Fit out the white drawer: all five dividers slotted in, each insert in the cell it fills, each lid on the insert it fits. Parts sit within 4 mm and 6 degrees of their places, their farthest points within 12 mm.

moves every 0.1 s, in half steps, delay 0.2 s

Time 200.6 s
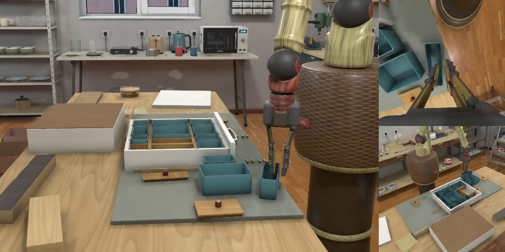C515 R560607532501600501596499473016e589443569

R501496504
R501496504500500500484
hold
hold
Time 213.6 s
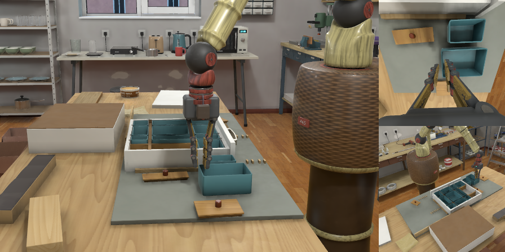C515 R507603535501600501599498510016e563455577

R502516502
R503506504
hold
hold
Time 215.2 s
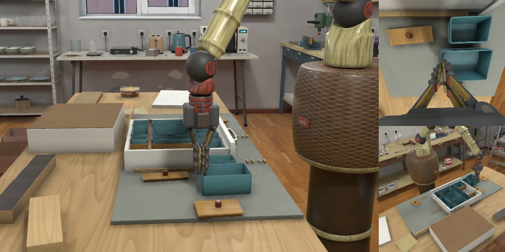C515 R507607535501600501599499510002e562458576

R503480504
R503458504
R499426506
R494406513
R480398529500502498500
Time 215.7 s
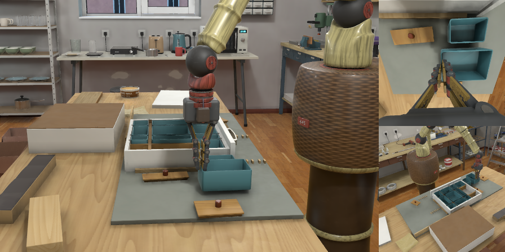C515 R507600535501600501599499510002e565452578

R469406547
R455424564
R445444577500502498500
R438466586
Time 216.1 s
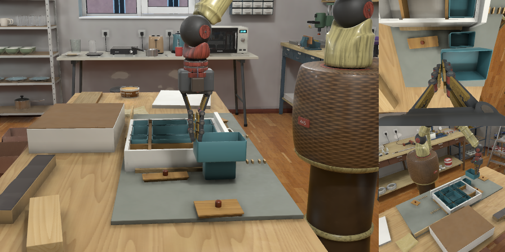C515 R501582543501600500600499510002e566441586

R435480591502502498500
R435496591
R435508591502502500500
R437518589
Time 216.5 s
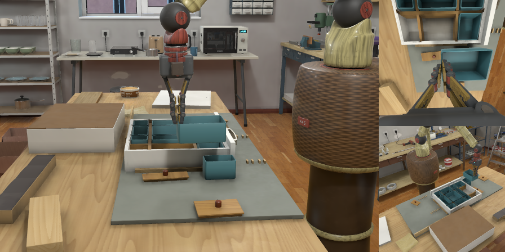C515 R487578561503600500600497508002e560441596

R439524588500502500500
R445528577500502500500
R455530565
R472528543500502502500
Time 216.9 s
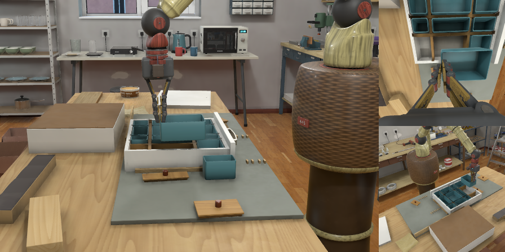C515 R474583578504600500600496507002e551448604

R486520524
R495508509
R501500504502500500500
hold
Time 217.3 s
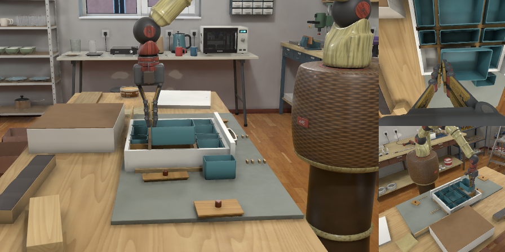C515 R470588585503600500600497506002e548452607

hold
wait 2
R502496500
R504496499
hold
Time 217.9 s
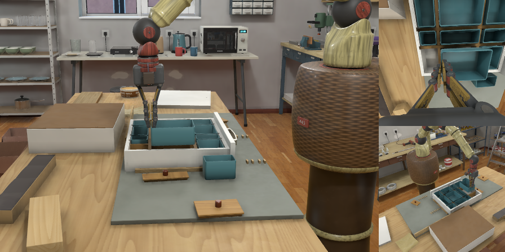C515 R470588585504600501600496506002e548452607

hold
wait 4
R502502502
R503508504
R503518504
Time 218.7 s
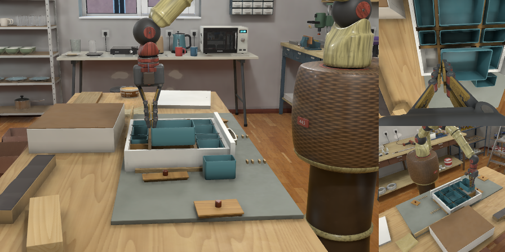C515 R470588585504600501600496506002e548452607

R502524502498500500500
R504528499
R502524500
R502510502
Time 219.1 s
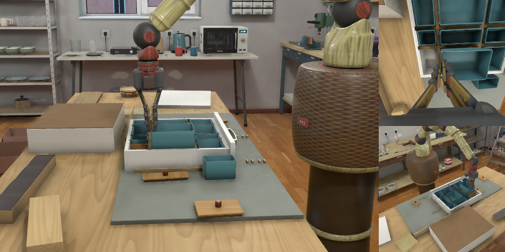C515 R470593585504600500600496506002e546456607

R502500502
hold
hold
R502508500
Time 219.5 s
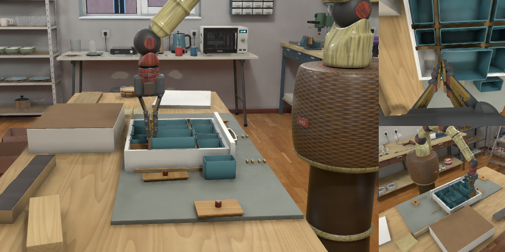C515 R470596585503600500600497506002e546457607

R504522499
R504536499
R504536501
R502528502
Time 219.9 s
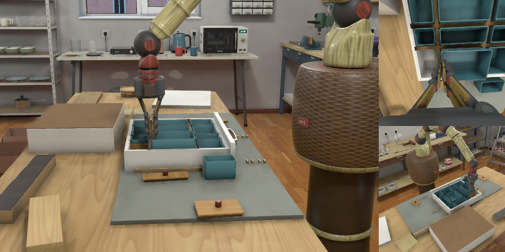C515 R471600584503600500600497506002e544460606

R502518502
R502506502
hold
hold
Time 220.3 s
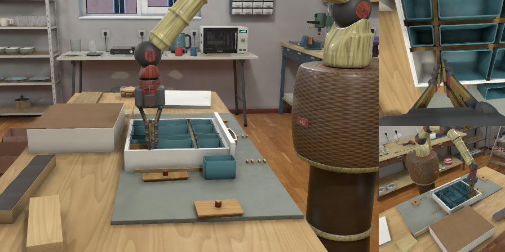C515 R470605584503600500600497506002e543463606

R502496502
hold
R502496502500500500500
hold
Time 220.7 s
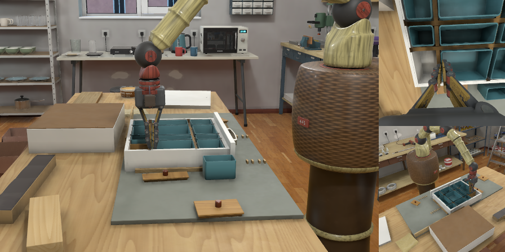C515 R471605584503600500600497506002e543463606

hold
hold
hold
hold
R502496502500500500510
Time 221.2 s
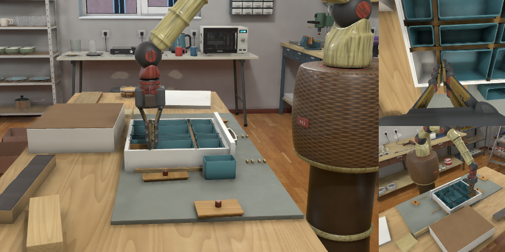C515 R471605585503600500600497506002e543463606

R502496502500500500505
hold
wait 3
R502492500
R504480499500502500500
